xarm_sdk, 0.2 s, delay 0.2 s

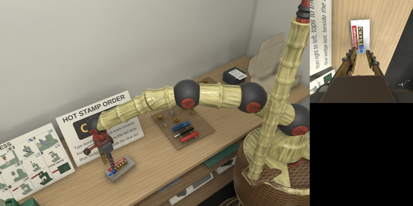R 345 744 117, 1 0 -100, -92 -39 -1, 34. Base. Camera -419 681 1113, 72 -20 -66, -34 -94 -9
arm.set_servo_cartesian([344.8, 744.2, 116.6, -179.7, -0.1, -67.2])
arm.set_gripper_position(217)
base.move(0.0, 0.0, 0.0)

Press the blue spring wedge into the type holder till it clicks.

arm.set_servo_cartesian([345.3, 745.2, 136.6, -179.9, -0.3, -67.2])
arm.set_gripper_position(386)
base.move(0.1, 0.1, 0.0)
